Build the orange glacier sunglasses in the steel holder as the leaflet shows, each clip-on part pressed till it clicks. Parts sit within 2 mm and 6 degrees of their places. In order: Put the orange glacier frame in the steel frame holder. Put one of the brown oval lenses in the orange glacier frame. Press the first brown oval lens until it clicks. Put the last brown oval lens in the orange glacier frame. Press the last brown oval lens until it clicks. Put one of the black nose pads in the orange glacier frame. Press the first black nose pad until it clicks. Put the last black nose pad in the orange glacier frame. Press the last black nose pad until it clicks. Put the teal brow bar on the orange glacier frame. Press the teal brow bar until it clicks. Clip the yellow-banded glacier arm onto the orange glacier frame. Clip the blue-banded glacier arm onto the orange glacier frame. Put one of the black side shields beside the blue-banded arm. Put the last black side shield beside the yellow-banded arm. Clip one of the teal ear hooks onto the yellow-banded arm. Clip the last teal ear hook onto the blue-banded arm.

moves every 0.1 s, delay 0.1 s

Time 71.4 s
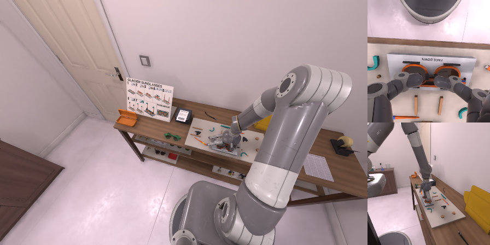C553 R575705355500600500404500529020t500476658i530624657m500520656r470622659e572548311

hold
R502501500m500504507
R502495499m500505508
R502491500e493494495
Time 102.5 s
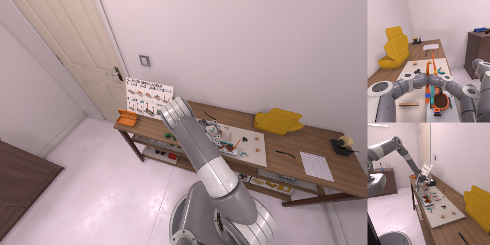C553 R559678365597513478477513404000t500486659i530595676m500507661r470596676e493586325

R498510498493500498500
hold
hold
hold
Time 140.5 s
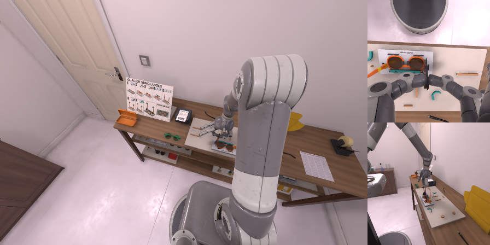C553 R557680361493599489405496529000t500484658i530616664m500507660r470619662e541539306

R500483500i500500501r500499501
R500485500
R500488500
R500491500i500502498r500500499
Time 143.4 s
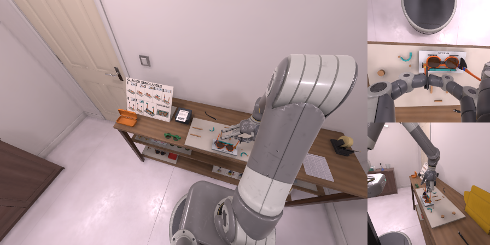C553 R589676351490599491405493530000t500484658i530614666m500507660r470614666e555537302

R500504499
R500505499
R500505500
R500505500
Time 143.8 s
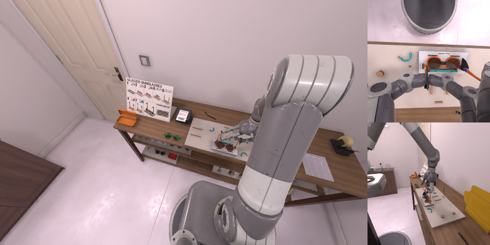C553 R589678350490599491405493530000t500484658i530614666m500507660r470614666e556537303

R500503500
hold
hold
R501504500
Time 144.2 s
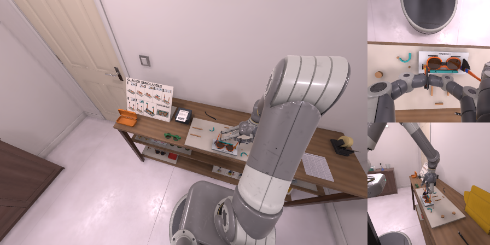C553 R589679350490599491405493530000t500484658i530614666m500507660r470614666e556538304

R501508500
R500512500e498507509
R500515500e498508511
R500517500500500499500e502508511
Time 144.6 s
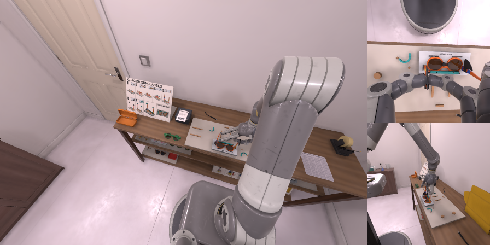C553 R589682350489599491405493530000t500484658i530614666m500507660r470614666e556540306

R500518499
R500519498
R499519498
R499518499
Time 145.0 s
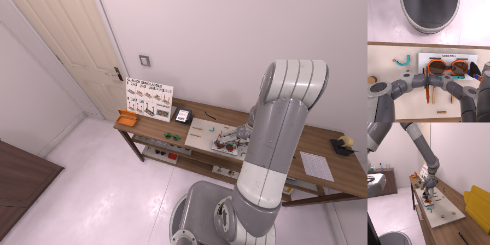C553 R589691350490599490405494530000t500484658i530614666m500507660r470614666e558544311

R500517500
R500515500
R500512499
R500509500
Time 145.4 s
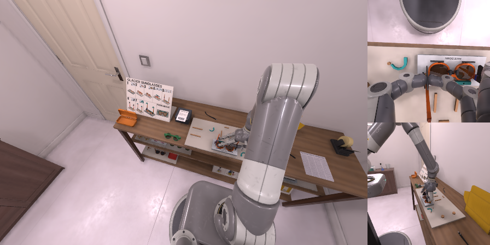C553 R589699350490599490405494530000t500484658i530614666m500507660r470614666e560548315

R500507500
R500505500
R500503500
hold
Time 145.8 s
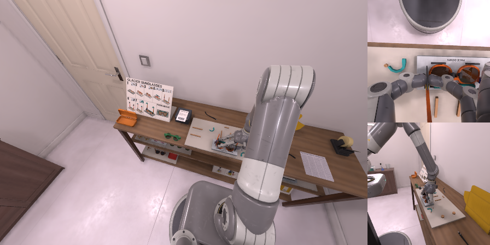C553 R589702350490599490405494530000t500484658i530614666m500507660r470614666e561550317

hold
hold
Ri500503498m500499500r500503498
Rt500500499i500501500m500499500r500501500
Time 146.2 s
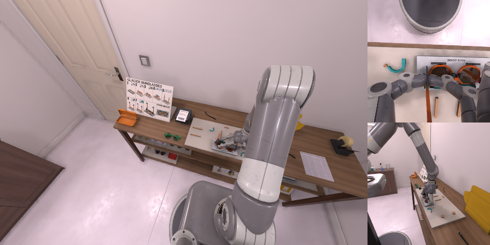C553 R589702350490599491405494530000t500484658i530614666m500507660r470614666e561550317

Rt500498500m500502500
Rt500497500m500503500
Rt500496500m500505500
Rt500492500i500503498m500511500r500502499
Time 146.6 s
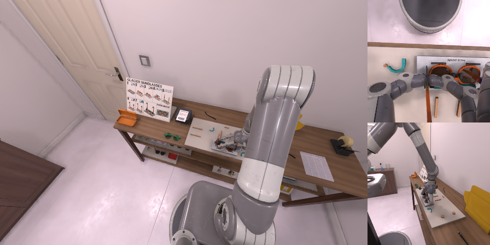C553 R589702350490599491405494530002t500483658i530614666m500509660r470614666e561550317

R500496500t500485501i500507494m500518500r500507495
R500491500t500488501r500508494
R500484500t500493501i500507494r500507494
R500478499t500498500i500505495
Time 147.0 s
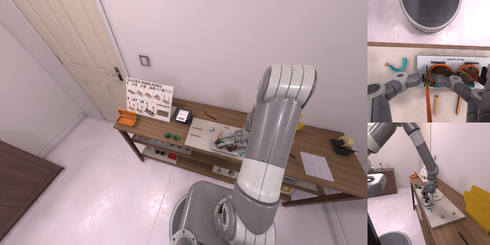C553 R589700350490599491405494530029t500472659i530619662m500524660r470620662e561549316

R500470500t500500499i500504497r500503497e489484484
R500464500
R499461500
R500462501
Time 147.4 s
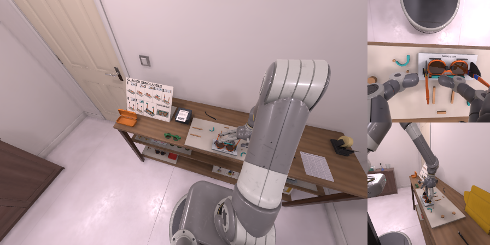C553 R589687350490599491405493530035t500470658i530625657m500528660r470624658e557541308

R496468508
R491477517
R483487529503497502500
R477496539509493503500
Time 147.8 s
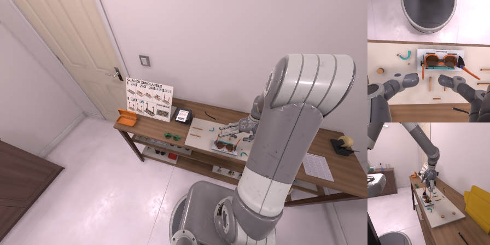C553 R587673353490599491405493530035t500470658i530625657m500528660r470624657e554536301

R475507542514490504500
R474516543518487505500e507507508
R475523543520486504500e513509511
R476527540521487503500
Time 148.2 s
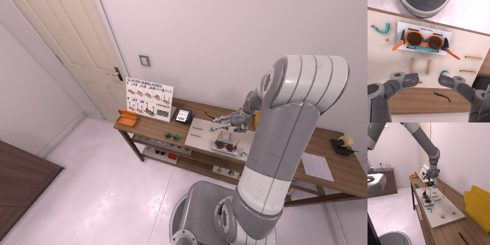C553 R576675372485599508402484514035t500470658i530625657m500528660r470624657e555538304

R480528534520488502500
R483528529518489501500
R485526525516491501500
R489522518513494501500
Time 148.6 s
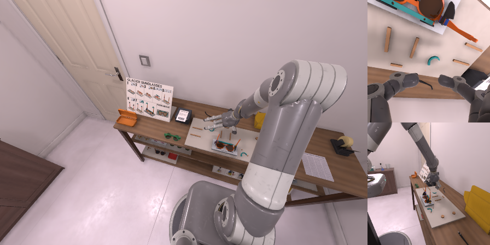C553 R566688388478593530402480490035t500470658i530624657m500528660r470624657e566545310

R493520513511495500500
R494519511510495500500
R495517511509496500500
R496516510508497500500
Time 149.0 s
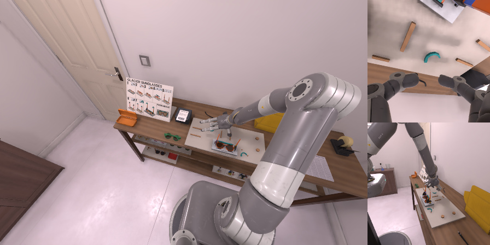C553 R562697395475587542404483478035t500470658i530624657m500528660r470624657e587555311

R497511506506498500500
hold
hold
hold
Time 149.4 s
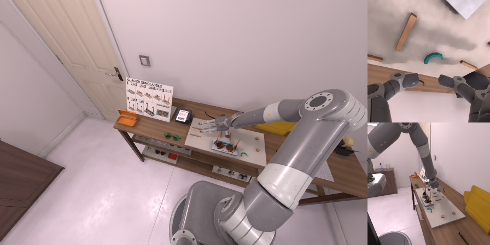C553 R561702398474584548405485473035t500470658i530624657m500528660r470624657e600565310

R500507500502500501500t500502500m500498499
R500512500503500501500t500505500m500494499
R500514500503500501500t500505500m500495500
R499514501503500501500t500504500m500495500e519524498
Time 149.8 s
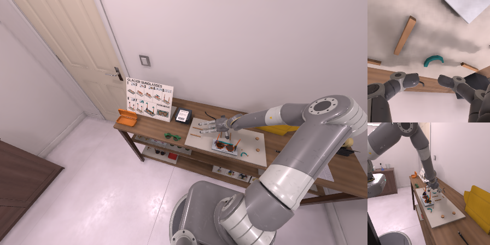C553 R561704398473582550405485473031t500471658i530624657m500526660r470624657e606570309

R499514501t500503500m500495500e513519500
R500512500501500500500m500495500e507514502
R500508499t500503500m500495500e503508502
R500504499t500504500m500495500
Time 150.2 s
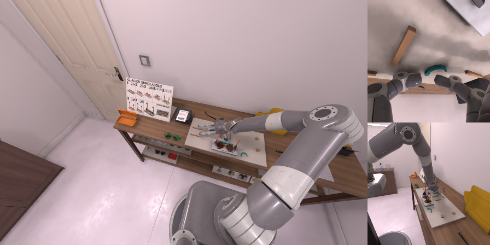C553 R560710398472581552405485473021t500475658i530624657m500520660r470624657e612578309

Rm500495500
Rt500504500m500495500
Rt500504500m500495500
Rt500504500m500495500
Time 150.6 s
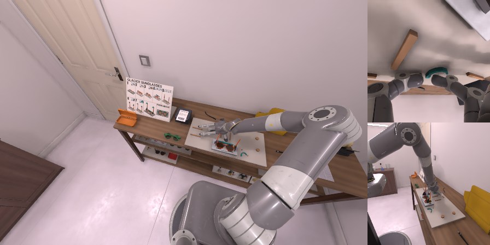C553 R561711399473581553405486473012t500478658i530624657m500514660r470624657e612578309

Rt500504500m500495500
Rt500505500m500495500
Rt500505500m500499500
R500501500t500500499
